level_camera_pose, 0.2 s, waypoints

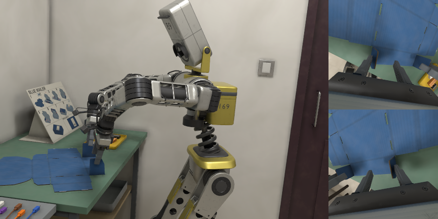R -307 502 1650, -6 94 -34, -32 31 90, 60. L -247 502 1479, -25 94 23, -31 -31 90, 60. Base. Camera 1376, 1 19 98, 100 -7 0
R423625662494594466468531590060 L438625620475594523469469590060 B500500500

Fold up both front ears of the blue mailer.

R423628665488597479468516593060 L440628617477597509468484593060
